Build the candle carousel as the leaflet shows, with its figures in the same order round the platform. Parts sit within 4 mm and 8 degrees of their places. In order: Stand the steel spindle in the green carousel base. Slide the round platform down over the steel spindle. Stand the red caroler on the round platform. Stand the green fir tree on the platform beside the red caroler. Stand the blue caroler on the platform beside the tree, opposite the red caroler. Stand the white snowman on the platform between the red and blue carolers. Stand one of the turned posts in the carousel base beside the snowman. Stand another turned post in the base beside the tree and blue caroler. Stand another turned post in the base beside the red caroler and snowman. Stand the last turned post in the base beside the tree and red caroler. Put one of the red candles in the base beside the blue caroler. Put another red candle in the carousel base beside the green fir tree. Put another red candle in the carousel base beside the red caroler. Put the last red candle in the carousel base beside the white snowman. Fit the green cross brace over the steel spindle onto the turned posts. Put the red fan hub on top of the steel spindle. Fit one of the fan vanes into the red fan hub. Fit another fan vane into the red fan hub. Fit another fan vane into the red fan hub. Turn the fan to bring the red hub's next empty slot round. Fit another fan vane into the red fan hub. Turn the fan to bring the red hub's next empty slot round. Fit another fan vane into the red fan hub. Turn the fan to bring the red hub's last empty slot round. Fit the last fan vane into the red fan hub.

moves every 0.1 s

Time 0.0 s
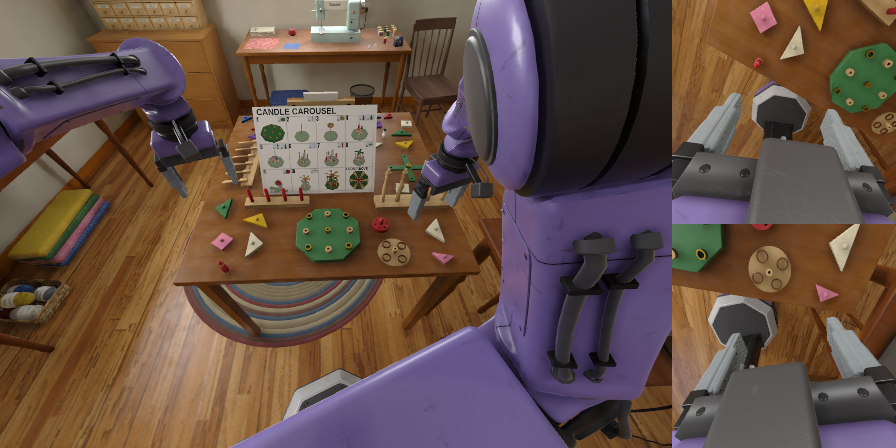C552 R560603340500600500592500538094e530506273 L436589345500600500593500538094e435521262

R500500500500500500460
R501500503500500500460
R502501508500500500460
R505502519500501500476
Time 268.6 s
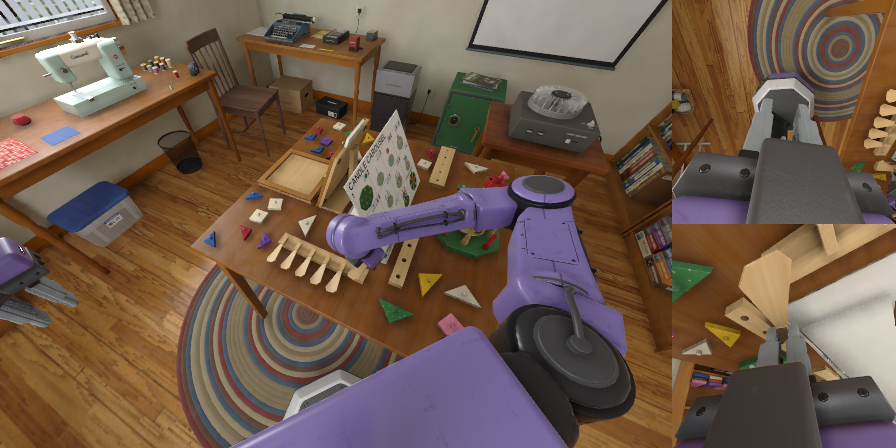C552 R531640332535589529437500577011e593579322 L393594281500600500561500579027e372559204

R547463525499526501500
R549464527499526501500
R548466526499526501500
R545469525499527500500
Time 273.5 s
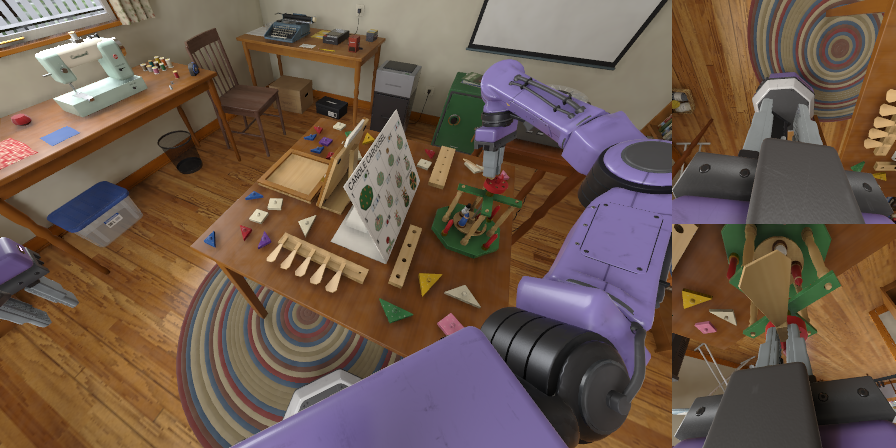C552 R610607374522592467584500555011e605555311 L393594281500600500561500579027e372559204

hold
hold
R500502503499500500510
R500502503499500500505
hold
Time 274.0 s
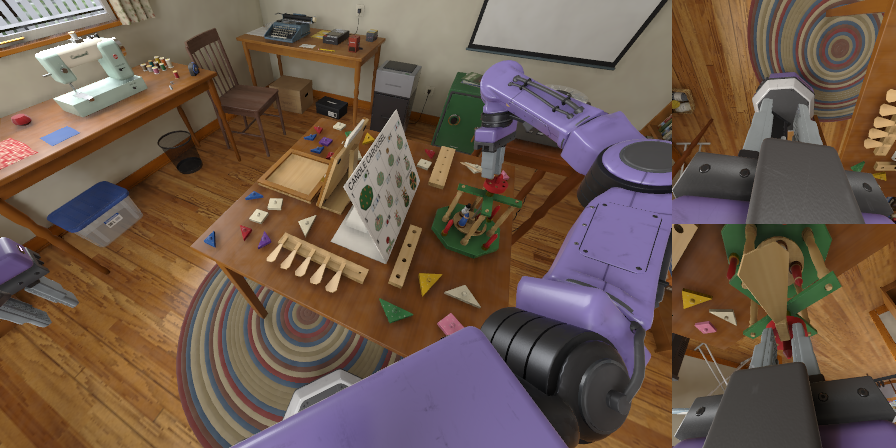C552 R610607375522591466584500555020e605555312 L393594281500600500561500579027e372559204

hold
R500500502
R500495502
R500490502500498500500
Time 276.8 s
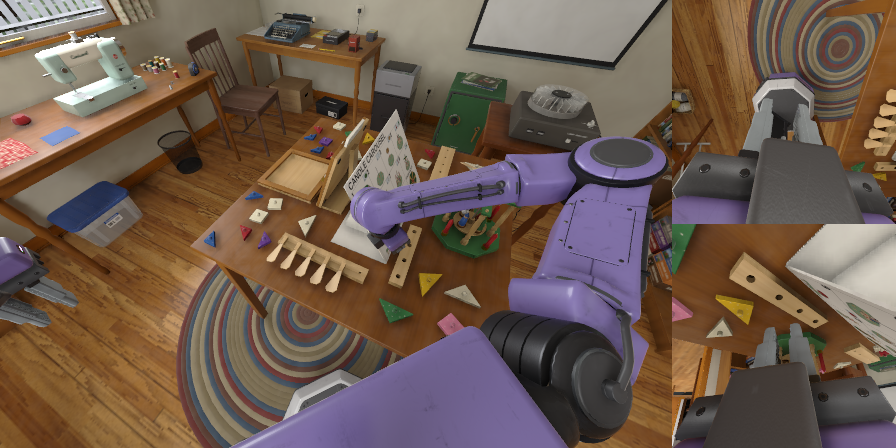C552 R545633335541589521454500589016e598557318 L393594281500600500561500579027e372559204

R447525493500473500500
R446525496500473500500
R446525498500474500500
R446524500500475500500e459512518
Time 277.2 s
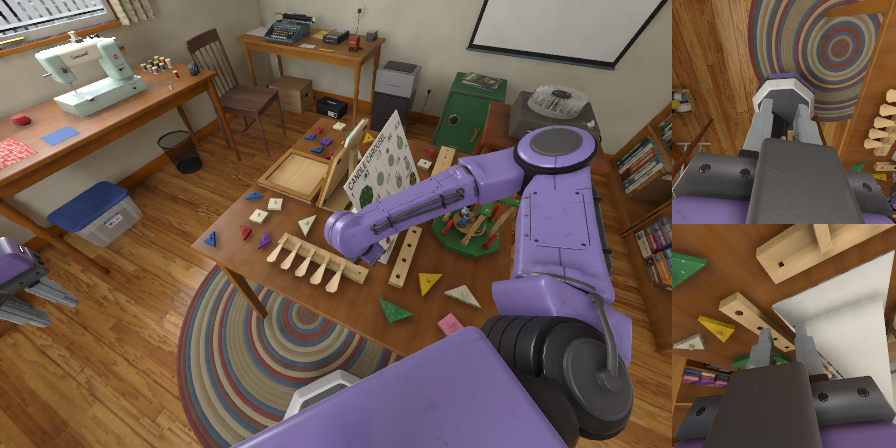C552 R527641333533588533428501570026e583558326 L393594281500600500561500579027e372559204

R450521502500477501500
R456519503500480501500
R467514504500484501500
R477511504500489501500
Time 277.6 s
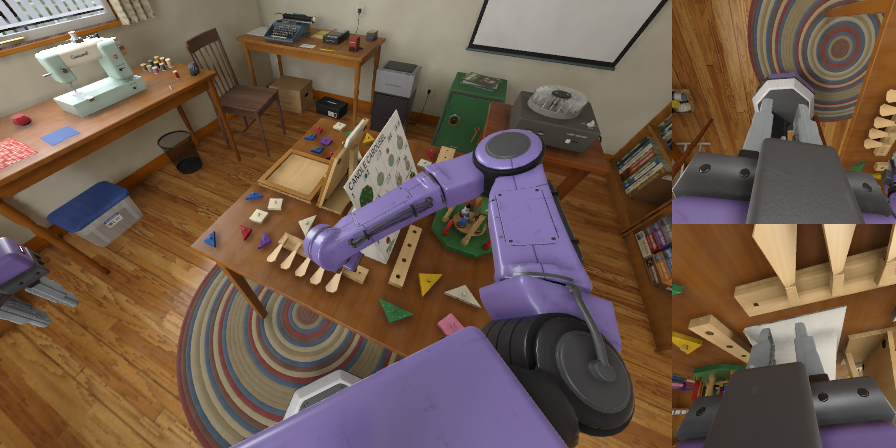C552 R513646333525588540414501552026e572563330 L393594281500600500561500579027e372559204

R486507504
hold
hold
hold
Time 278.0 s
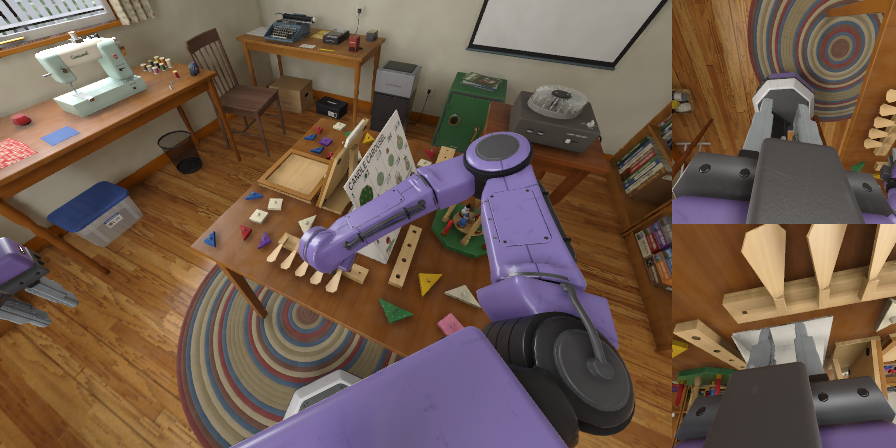C552 R509648334522589541412500547026e570564330 L393594281500600500561500579027e372559204

hold
hold
hold
R500501500
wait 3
R499507501
R499512500
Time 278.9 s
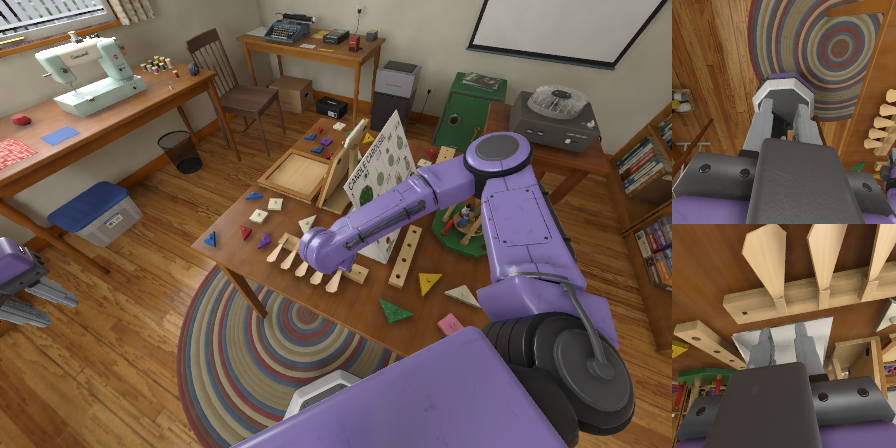C552 R509648334522589541412500547026e570564331 L393594281500600500561500579027e372559204

R499521500501499499500e496511502
R499526501
R499526501
R499521501500500500500
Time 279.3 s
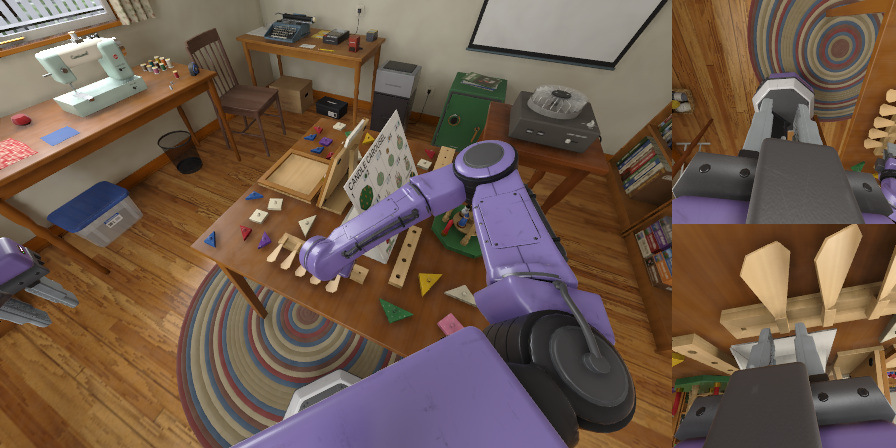C552 R509654334523588542412500547026e568568331 L393594281500600500561500579027e372559204

hold
hold
R500504501
hold
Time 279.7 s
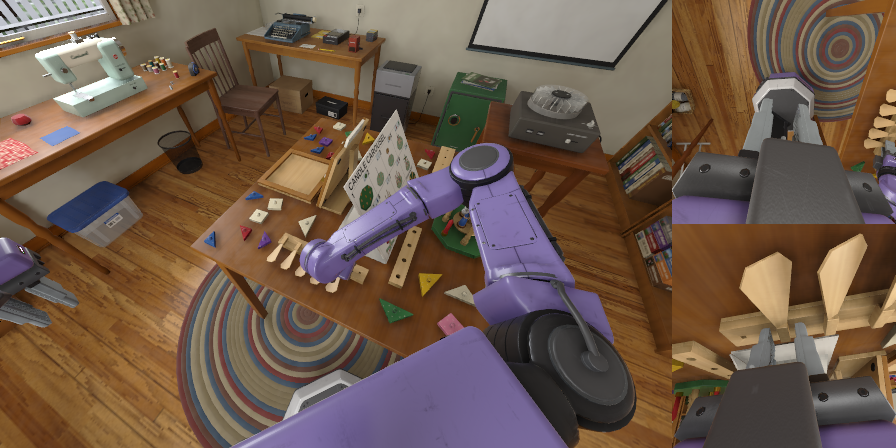C552 R509657334522588542412500547026e567570331 L393594281500600500561500579027e372559204

hold
R499502501500500500481
hold
hold
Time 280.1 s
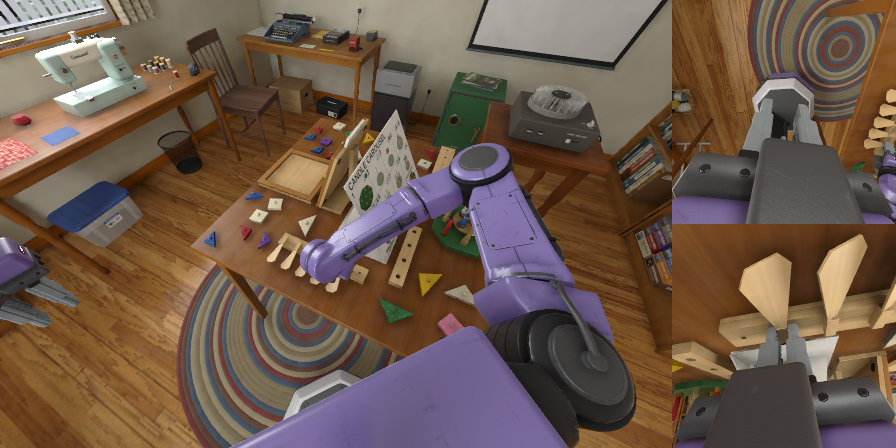C552 R509657334522588542412500547011e567570331 L393594281500600500561500579027e372559204

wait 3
R500495501
R501488501500501500500
R508481501500505500500
R518476502499511500500e518483495
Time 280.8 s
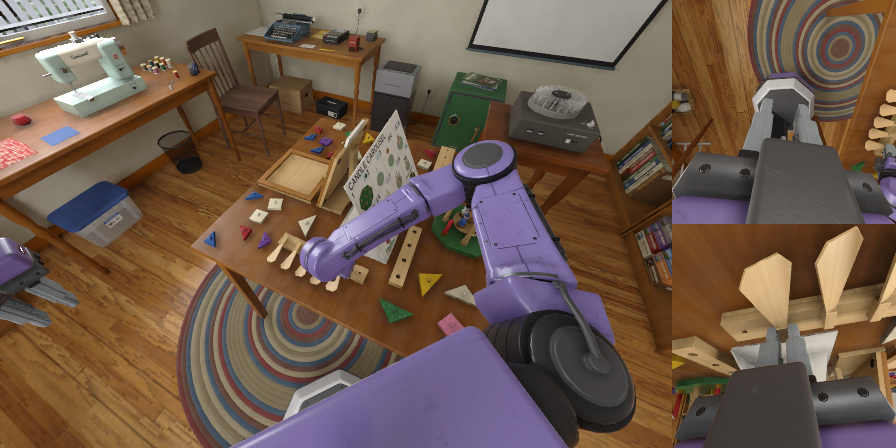C552 R510654333523588542412500548011e568567331 L393594281500600500561500579027e372559204

R535472502499515500500e537479491
R550468504499517500500e553478484
R562466504499516500500e566481475
R568466505499515499500e575487466
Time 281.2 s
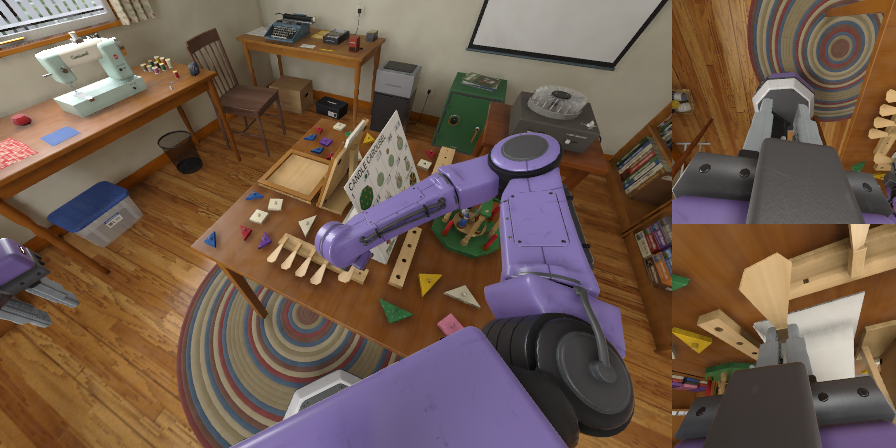C552 R520646334528589538420500559011e582562327 L393595281500600500561500579027e373559204

R570467505498515499500e578495457
R570468505498516499500e575504450
R569469508498517499500e571513444
R569469511499518499500
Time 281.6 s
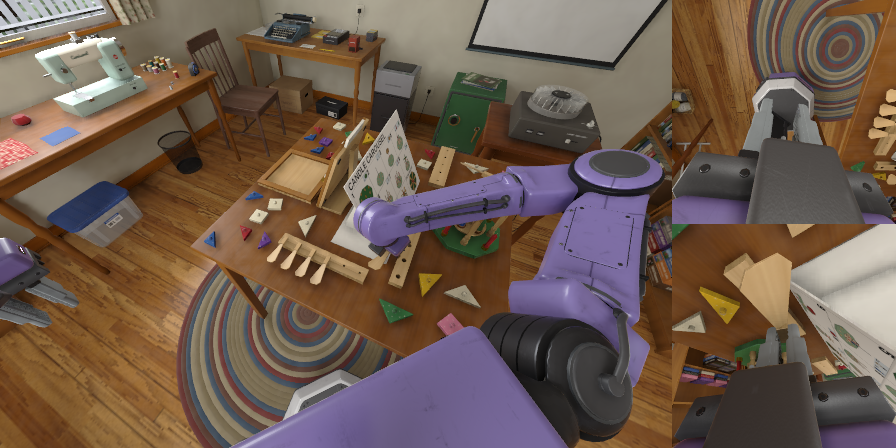C552 R545634336534589530432501573011e605562313 L393594281500600500561500579027e372559204

R568469515499518499500
R566468520498518499500
R564468525498519499500
R563468530498519499500
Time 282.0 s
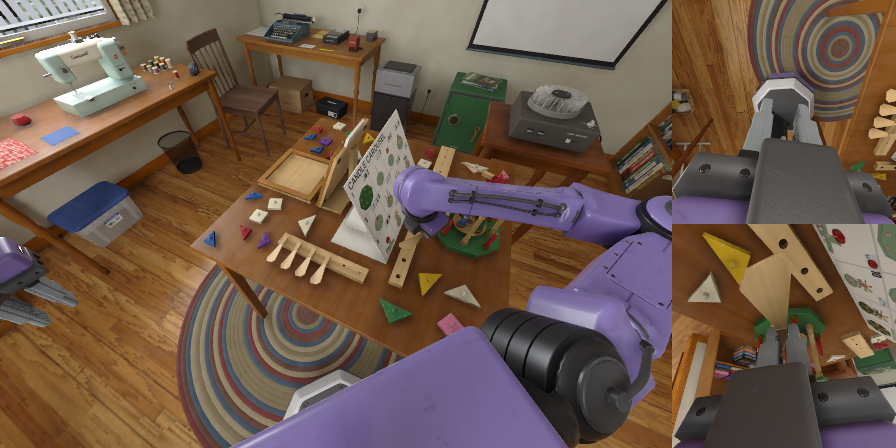C552 R565623341539590522447502585011e620569297 L393594281500600500561500579027e372559204

R561469534499519499500
R559469538499518499500
R557469542499516500500
R556469545499515500500
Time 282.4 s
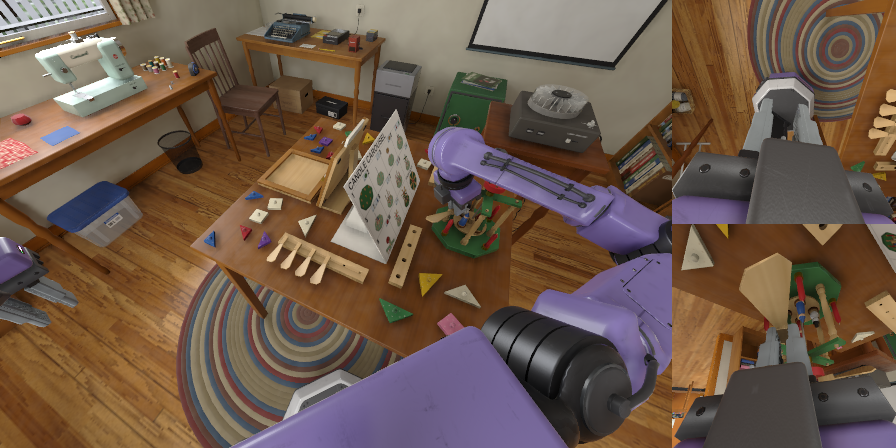C552 R582613350542590514463503593011e623573291 L393594281500600500561500579027e372559204

R555470546499514500500
R553473546499515500500
R546479540500516500500
R537486532500516500500
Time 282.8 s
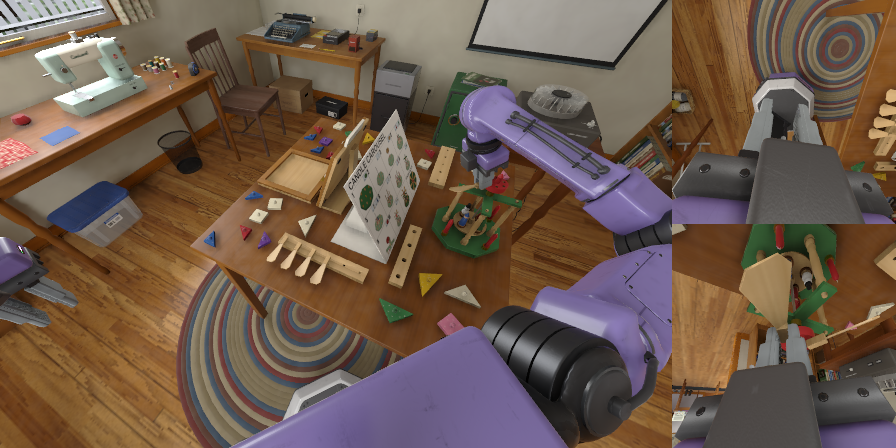C552 R600603364542590504480504598011e621569295 L393594281500600500561500579027e372559204

R525494521500513499500
R514500513500510499500
hold
hold
